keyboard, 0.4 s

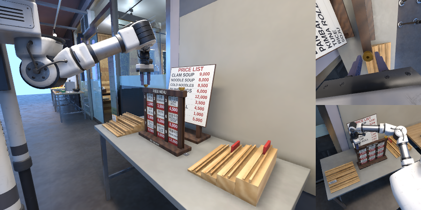R -81 37 985, 1 100 1, -75 1 -66, 38. Base. Camera 391, 0 18 98, 100 1 0

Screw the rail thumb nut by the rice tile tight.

> f1 q17
